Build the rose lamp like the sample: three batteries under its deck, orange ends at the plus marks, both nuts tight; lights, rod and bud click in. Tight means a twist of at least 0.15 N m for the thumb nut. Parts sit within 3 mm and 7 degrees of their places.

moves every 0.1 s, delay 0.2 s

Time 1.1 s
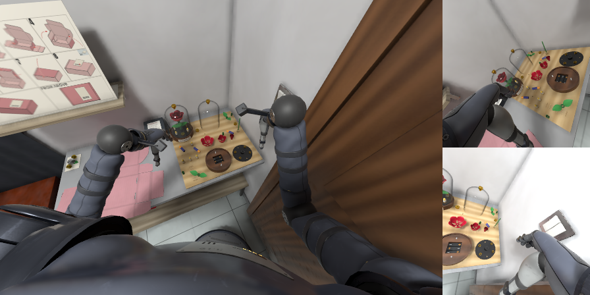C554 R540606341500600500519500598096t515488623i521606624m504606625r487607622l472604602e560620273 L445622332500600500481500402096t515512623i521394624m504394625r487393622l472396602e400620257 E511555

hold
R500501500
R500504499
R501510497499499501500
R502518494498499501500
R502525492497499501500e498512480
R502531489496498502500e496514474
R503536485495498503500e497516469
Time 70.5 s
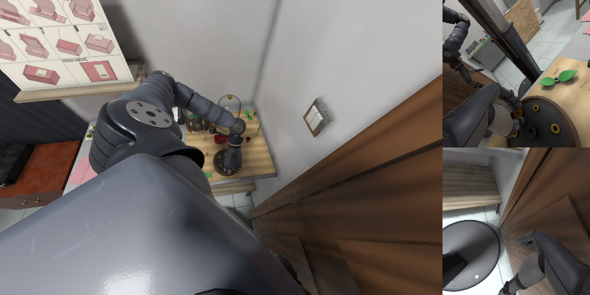C560 R547685218467590473560542568096t515488623i521606624m504606625r487607622l472604602e502612153 L511672319501600500526500597015t514469623i524439625m507440625r490457556l478458551e455584355 E551560

L500500502500555501500
L500500501500554501500e538499499
L500500501501554500500
L501500501501544500500t502491498i499505499
L501500501500523501500
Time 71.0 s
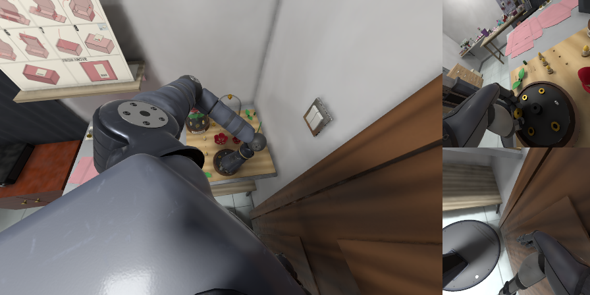C560 R547684218467590473560542568096t515488623i521606624m504606625r487607622l472604602e502612153 L510672319500600500596500527015t514470624i524440625m507441625r490457556l478458551e476586355 E551560

hold
hold
L501499501t502492499i499503499
L501498500t501497500i500501500m500502500
L501499500500499499500t500501500i500499500m500499500
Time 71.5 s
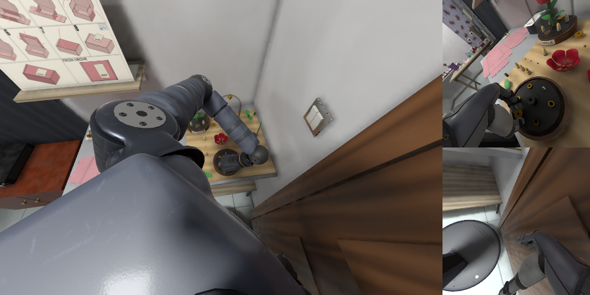C560 R547684218467590473560542568096t515488623i521606624m504606625r487607622l472604602e502612153 L511672319499600500599501485015t514471624i524440625m506441625r490457556l478458551e483586354 E551560

L501499500500495499500t500502500i500498500m500498500
L501500500500476499500t500503499i500497499m500497499
L500500500500455499500t500504500i500496500m500496500
L500500500500446499500t501502500i500494500m500493500r500501502l500501501e471497504
L500500499500445499500m500494500r500502506l501502505
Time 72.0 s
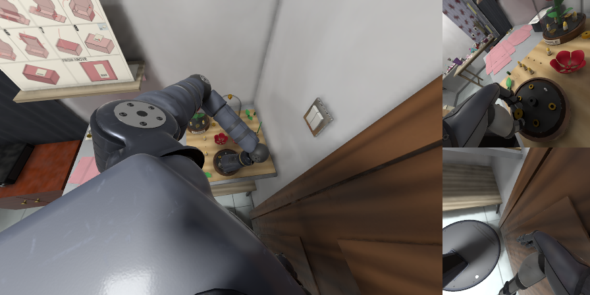C560 R547684218467590473560542568096t515488623i521606624m504606625r487607622l472604602e502612153 L511671319500600501600500500020t514473624i524438625m507438625r490457556l478458551e480586354 E551560

L500500499500445499500r500502504l500502504
L500500499500445499500m500499500r500503504l501502506
L500500499499445499500r500501505
L499500499499445499500l501501504e457486498
L499500500500445499500
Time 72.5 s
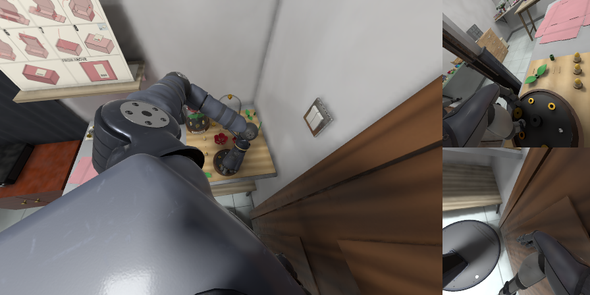C560 R547684218467590473560542568096t515488623i521606624m504606625r487607622l472604602e502612153 L511671319500600501552499585029t515475624i524432625m507431625r490460561l478460555e462584355 E551560

L500500499500445499500r500500502
L500500499500448499500r500500501
L500499499500451499500
L500499499501458499500
L501499499500468499500
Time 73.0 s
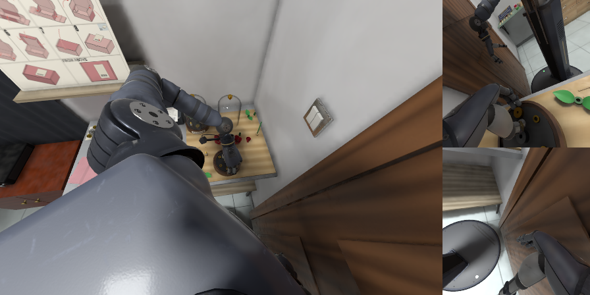C560 R547685218467590473560542568096t515488623i521606624m504606625r487607622l472604602e502612153 L511672319499600501455499589028t515475624i524432625m507431625r490460566l479461559e440577353 E551560

L501500498500474499500
L500500498500475499500e485502491
L500499498500475499500
L499500499500475500500
L500500500500476500500
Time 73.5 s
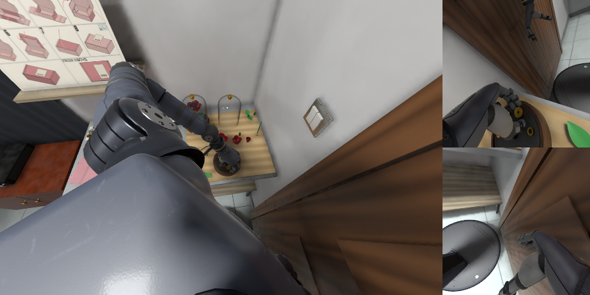C560 R547685218467590473560542568096t515488623i521606624m504606625r487607622l472604602e502612153 L511672319500600501412499547028t515475624i524432625m507431625r490460566l479461559e431574349 E551560

L501500501500476500500
L501500501501475499500
L501500499501466500500e481526471
L501500499500455500500
L500500501501447499500
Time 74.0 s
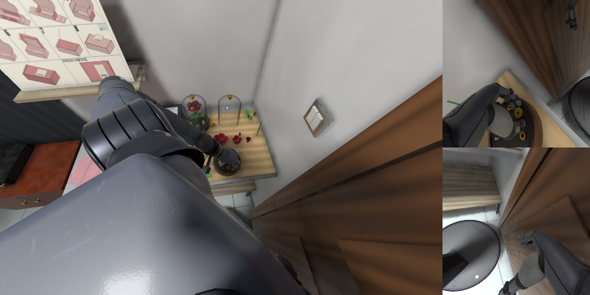C560 R547685218467590473560542568096t515488623i521606624m504606625r487607622l472604602e502612153 L511672319500600500400500503028t515475624i524432625m507431625r490460566l479461559e422580341 E551560

L500501501501446499500
L499501500501461500500
L500501499501483501500
hold
Lt500499500i500501500m500502500
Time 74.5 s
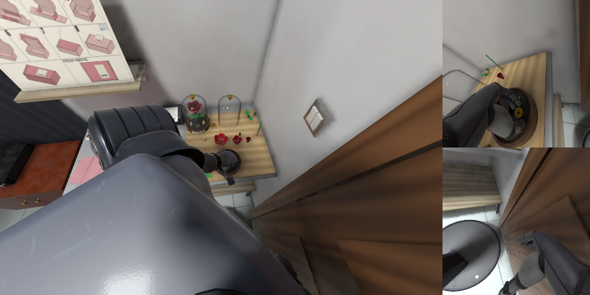C560 R547685218467590473560542568096t515488623i521606624m504606625r487607622l472604602e502612153 L511672320501600500432501426028t515475624i524432625m507431625r490460566l479461559e416603316 E551560

Lt500496500i500505500m500505500
hold
Lt500496500i500505500m500505500
Lt500496500i500505500m500505500
Li500505500m500505500
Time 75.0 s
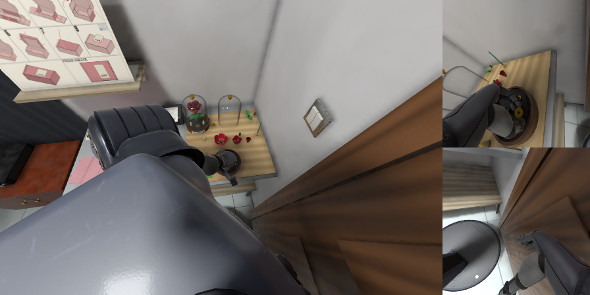C560 R547685218467590473560542568096t515488623i521606624m504606625r487607622l472604602e502612153 L511672319500600501435500424022t515472624i524436625m507435625r490460566l479461559e417604315 E551560

Lt500501500i500501500m500505500
Lt501497499i499502499m500501499
Lt501492498i499503499m500502498r500499498l500499499
Lt502487496i499506498m499504497r500500497l501500497
Lt501488497
L500500500500516500500m499505498r500500497l501500497e498482523
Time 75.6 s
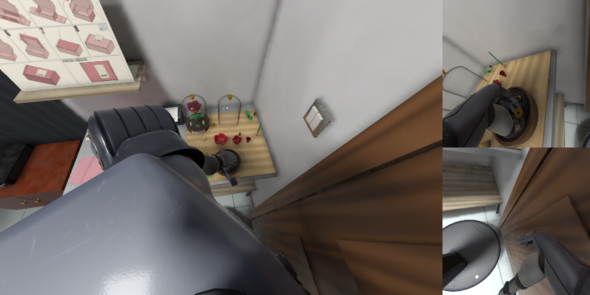C560 R547685218467590473560542568096t515488623i521606624m504606625r487607622l472604602e502612153 L511672319500600501435500424016t514470624i524439626m507439625r490460565l479461559e417604315 E551560

L501501500500539500500i499506498r500500497
L501501500499551500500l500500498
L500501499499551501500r500500497l500500498
L500500499499544501500
L499500499499534500500r500499497l500499498
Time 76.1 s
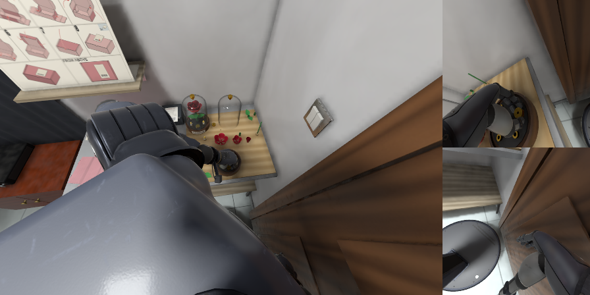C560 R547685218467590473560542568096t515488623i521606624m504606625r487607622l472604602e502612153 L511672319500600501404500472015t514469624i524439625m506440625r490460561l479461555e418591330 E551560

L499500499499528500500
L499501499499526500500
L499501500499525500500r499499499l500499499
L499500499500524500500
L499501500500524500500e519491514
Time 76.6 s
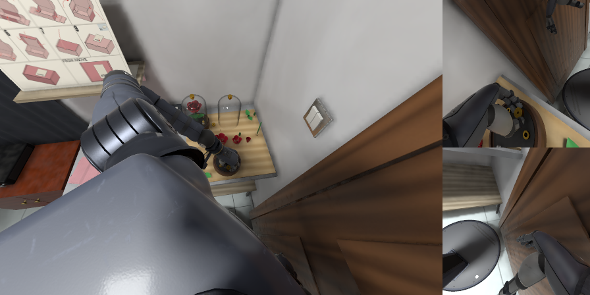C560 R547685218467590473560542568096t515488623i521606624m504606625r487607622l472604602e502612153 L511672319500600500405500531015t514469624i524439625m506440625r490459558l479460553e427577346 E551560

L499501500500524501500i499507498r500499499l500499499
L499500500500525501500
L499501499499532501500
L499501499499543501500
L499500499499551501500
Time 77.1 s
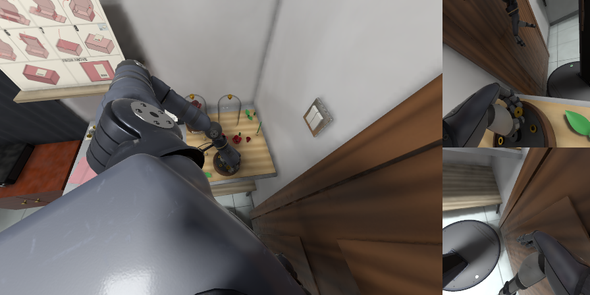C560 R547685218467590473560542568096t515488623i521606624m504606625r487607622l472604602e502612153 L511672320500600501429499570015t515468624i524438626m506440625r490458556l478458551e435573352 E551560

L499501499499555501500
L499501499500556500500e542513507
L499500500500555500500
L499500500500555501500
L499500500500555501500
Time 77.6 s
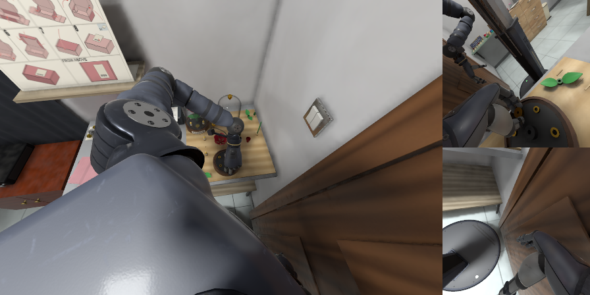C560 R547685218467590473560542568096t515488623i521606624m504606625r487607622l472604602e502612153 L511672319501600500518499598015t515469624i524438625m506440625r490458556l478458551e452581355 E551560

L499500500500555501500e542506499
L499500501501554501500
L499500501501554501500e538499498
L500500501500555501500
L500500501500542501500t500490497m501503499r500499499e527497497
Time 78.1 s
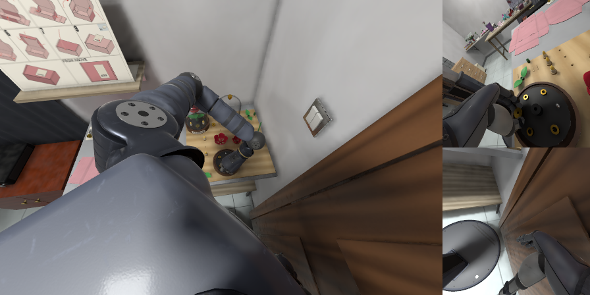C560 R547685218467590473560542568096t515488623i521606624m504606625r487607622l472604602e502612153 L511672319500600500594500534015t514469624i524439625m505440625r490458556l478458551e474585356 E551560

L500500501500520500500
hold
hold
L500499500t501492498i499505499m500503499
L500498500t501497500i500501500m500501500
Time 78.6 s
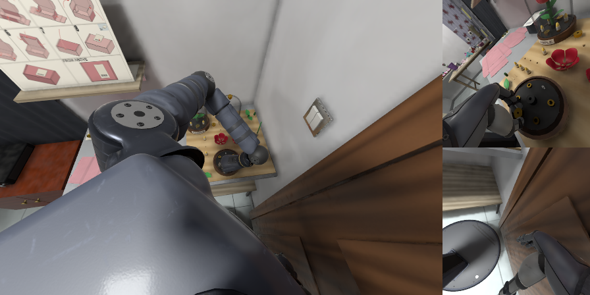C560 R547685218467590473560542568096t515488623i521606624m504606625r487607622l472604602e502612153 L511672319500600500599500485015t513470624i524439625m506440625r490457556l478458551e485584355 E551560

Lt500501500i500499500m500499500
L500499501500495500500t500502500i500498500m500498500
L500499500500476500500t500503500i500496500m500497500
L499500500500456500500t500504500i500495500m500496500
L499500500500447499500t501503500i500495500m500495500r500501504l500502504
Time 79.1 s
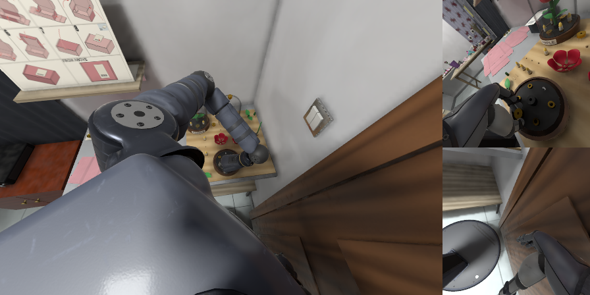C560 R547685218467590473560542568096t515488623i521606624m504606625r487607622l472604602e502612153 L511672319500600500600500492020t513472624i524438626m507438625r490457556l478458551e485583355 E551560

L500500500500445499500t502501500l500501503
L500500499500445500500t502500500r500502507l501502506e463495503
L499500499500445500500m500499500r500501504l500500503
L500500499500445499500r500500502l500500503
L500500499500445499500r500500502l500500502
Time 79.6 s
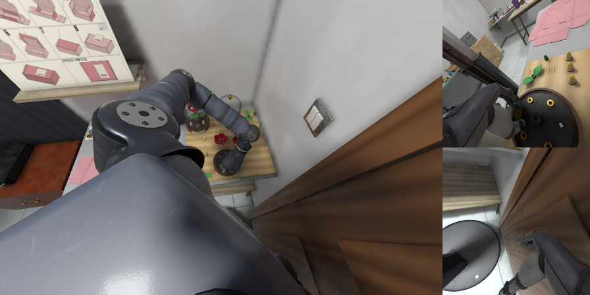C560 R547685218467590473560542568096t515488623i521606624m504606625r487607622l472604602e502612153 L511671319499600501561500580028t514475624i524432626m507432625r490459561l478460556e468583356 E551560

L500500499500445499500e456485496
L499500500500446498500r500500502
L499500499500448498500r500500502l501500501
L500500499500451499500
L500500499500459499500
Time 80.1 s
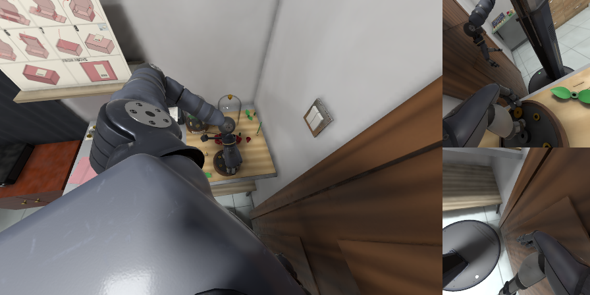C560 R547685218467590473560542568096t515488623i521606624m504606625r487607622l472604602e502612153 L511672319499600501463499593028t515475624i524432626m507432625r490459564l478460558e445577355 E551560

L500500499500470499500l500501501
L500500498500476499500
L501499498500477500500e485502492
L500499498500477500500
L499500499500476500500
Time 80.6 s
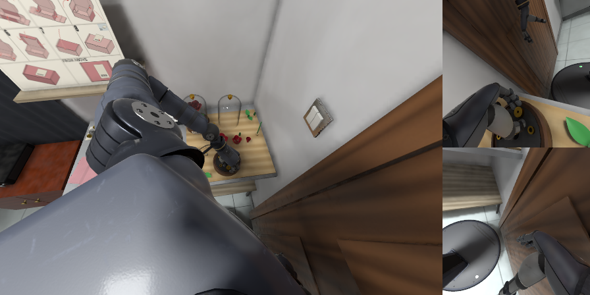C560 R547685218467590473560542568096t515488623i521606624m504606625r487607622l472604602e502612153 L510672319500600501415499552028t515475624i524432626m507432625r490459566l479461560e434572352 E551560

L500500500500475499500
L501500501501475500500
L501500501501475500500
L501500500500469500500
L500500500500459500500
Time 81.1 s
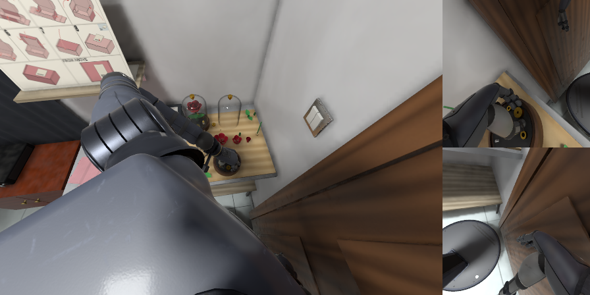C560 R547685218467590473560542568096t515488623i521606624m504606625r487607622l472604602e502612153 L511672319499600500400499510028t515475624i524432626m507432625r490459566l479461560e425578345 E551560

L501500500501450499500
L501501500501446499500
L499501500501455500500
L499501499501476501500
hold
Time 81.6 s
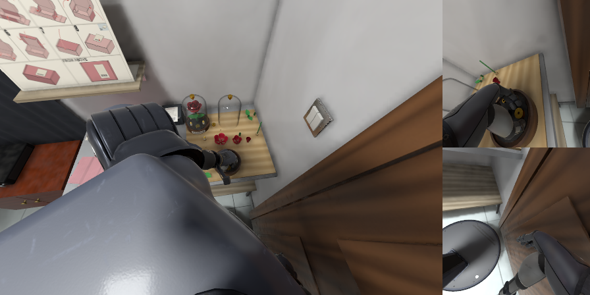C560 R547685218467590473560542568096t515488623i521606624m504606625r487607622l472604602e502612153 L511672319500600500426500433028t515475624i524432626m507432625r490459566l479461560e418595327 E551560

hold
Lt500495500i500506500m500505500
hold
Li500506500m500506500
Lt500496500i500506500m500506500
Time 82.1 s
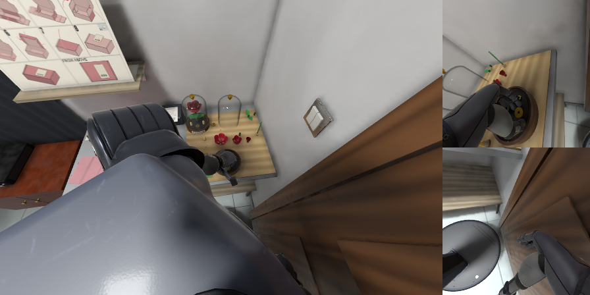C560 R547685218467590473560542568096t515488623i521606624m504606625r487607622l472604602e502612153 L510672319500600501435500424023t515472624i524435626m507434626r490459566l479461560e419602320 E551560

Lt500501500i500501500m500506500
Lt501497499i499503499m500502499
Lt501492498i499504498m499502498r500500499l500499498
L500500499t501489497i499505498m499503497r500500497l501500497
L500500499500510500500l501499497
L501501500500532500500i499506498m500505498r500500497l501499497
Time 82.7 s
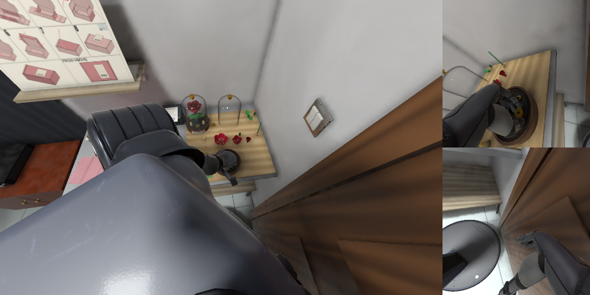C560 R547685218467590473560542568096t515488623i521606624m504606625r487607622l472604602e502612153 L511672319499600501435500424017t515470624i524439626m506439626r490459565l478461560e419602320 E551560

L501501500499549500500r500500497
L500501500499553500500l500500498
L499500500499548500500t501489497r500500497l500500498
L499500500499537500500l500500498
L499500499499528500500r500499497l500499498
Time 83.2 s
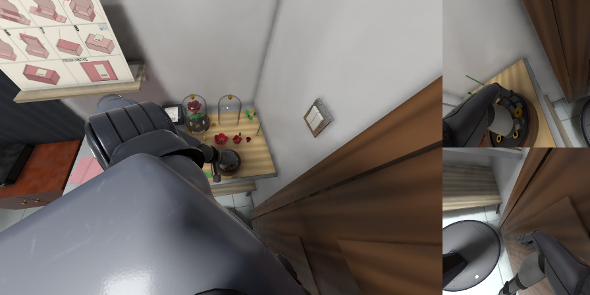C560 R547685218467590473560542568096t515488623i521606624m504606625r487607622l472604602e502612152 L511672319499600501403500476016t515469624i524439625m506439625r490459561l479460555e420586336 E551560

L499500499499525500500i499506498m500505498l500499498
L499501499500525500500
L500501500500524500500r499499498l500499498
L499500499500524501500
L499500499500523501500e519491513
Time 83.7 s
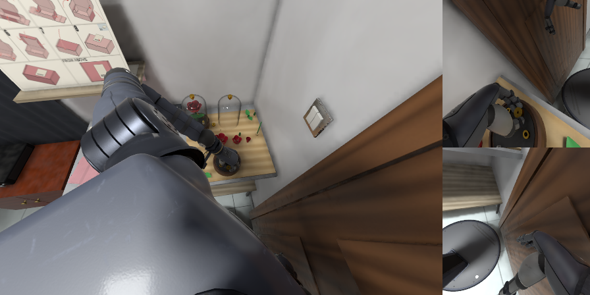C560 R547685218467590473560542568096t515488623i521606624m504606625r487607622l472604602e502612153 L511672319500600501406500533015t515469624i524439625m506439625r490459557l478459552e429575348 E551560

L499501500499523500500
L499501500499526500500
L499500499500536501500
L499500499500546501500
L499500499499552501500
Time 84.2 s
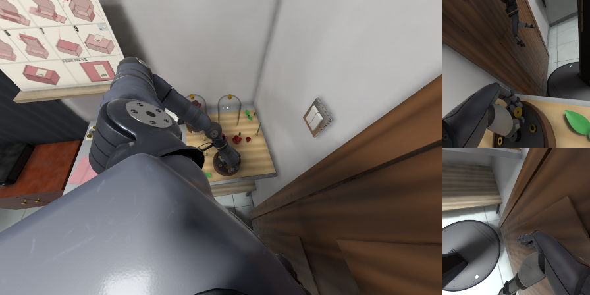C560 R547685218467590473560542568096t515488623i521606624m504606625r487607622l472604602e502612153 L511672320500600501429500571015t515469624i524438625m506439625r490458556l478458551e438572354 E551560

L499500499499554501500
L499500499500555501500e543512506
L499500500500555500500
L499500500500555501500
L499500500500555501500e544506500
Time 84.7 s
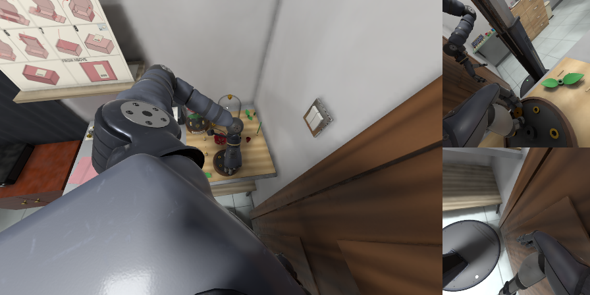C560 R547685218467590473560542568096t515488623i521606624m504606625r487607622l472604602e502612153 L511672319500600501516499599016t515469624i524439625m506439625r490458556l478458551e455580356 E551560

L499500500500555501500
L499500500500554501500
L499500500501554501500e535501496
L499500500501552501500
L500500501500534501500
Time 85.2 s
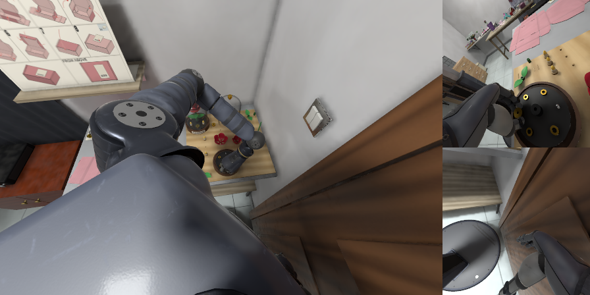C560 R547685218467590473560542568096t515488623i521606624m504606625r487607622l472604602e502612153 L511672319500600500593500536016t515469624i524439625m506439625r490458556l478458551e477583356 E551560

L500500501500512500500
hold
hold
L500499500t500493498i499503499m500502499
L500498500t500499500i500501500m500501500
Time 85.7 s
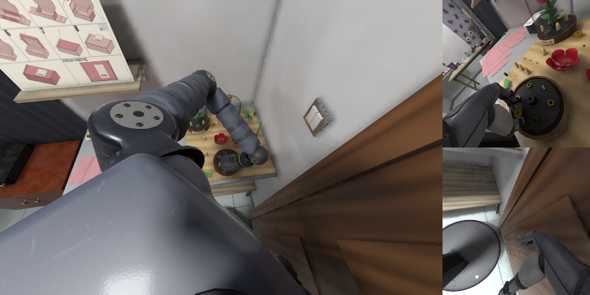C560 R547685218467590473560542568096t515488623i521606624m504606625r487607622l472604602e502612153 L511672319500600500599500485016t514470624i524440625m506439625r490458556l478458551e486583355 E551560

Lt500501500i500498500m500499500
L499498500500495500500t500502500i500497500m500497500
L500499500500476500500t500503500i500496500m500496500
L500500500500456500500t500503500i500496500m500496500
L499500500500447499500t501502500i500496500m500496500r500501502l500501501e469498505
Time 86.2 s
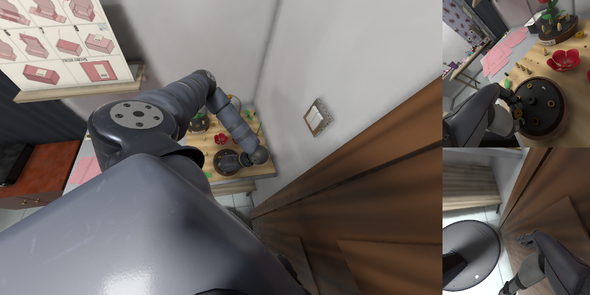C560 R547685218467590473560542568096t515488623i521606624m504606625r487607622l472604602e502612153 L511672319500600501599500488020t514472624i524438625m506438625r490458556l478458551e486582355 E551560

L499500500500445499500i500497500r500501506l501503503
L500500500500445499500r500501505l500501504
L500500500500445499500i500499500l500501503
L500500499500445499500i500499500r500500502l500499504e457491500
L500500499499445499500r500500502l501501504
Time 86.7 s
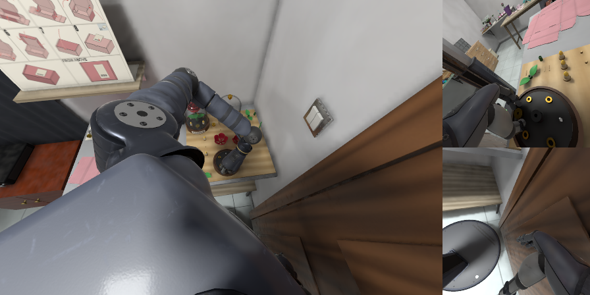C560 R547685218467590473560542568096t515488623i521606624m504606625r487607622l472604602e502612153 L511672319500600501568500573027t515474624i524433625m506432625r490459560l478460554e469582357 E551560

L500500500500445499500r500500502l501501504
L499500500500446499500r500500502
L500499499500449499500r500500502
L500500499500452499500r500500502e471485494
L500500499501460499500
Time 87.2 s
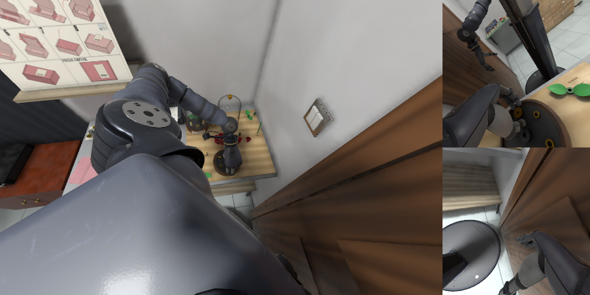C560 R547685218467590473560542568096t515488623i521606624m504606625r487607622l472604602e502612153 L511672319499600501473499596028t515475624i524432625m506432625r490459564l479461559e446577355 E551560

L500499499501470499500
L500499499500475499500
L500500499499477499500e485502492
L500500498500477499500
L500500498500477500500
